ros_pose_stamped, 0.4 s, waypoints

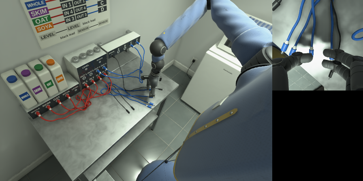R 503 -281 44, 0 -1 -100, 61 -79 1, 23, tips 0 -23 159, 15 22 160, -15 22 160. Base. Camera 244 391 898, 31 -55 -77, -80 -59 10
pose: {position: {x: 0.5030, y: -0.2811, z: 0.0442}, orientation: {x: 0.947, y: 0.321, z: -0.001, w: 0.003}}
gripper: {position: 0.0227}
thumb: {thumb_x: 0.0000, thumb_y: -0.0232, thumb_z: 0.1588}
index: {index_x: 0.0152, index_y: 0.0222, index_z: 0.1601}
middle: {middle_x: -0.0152, middle_y: 0.0217, middle_z: 0.1600}
base: {forward: 0.0000, left: 0.0000, turn_left: 0.000}

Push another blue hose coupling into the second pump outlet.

pose: {position: {x: 0.4928, y: -0.2638, z: 0.0482}, orientation: {x: 0.947, y: 0.320, z: -0.002, w: 0.001}}
gripper: {position: 0.0233}
thumb: {thumb_x: 0.0000, thumb_y: -0.0232, thumb_z: 0.1589}
index: {index_x: 0.0152, index_y: 0.0224, index_z: 0.1599}
middle: {middle_x: -0.0152, middle_y: 0.0220, middle_z: 0.1599}
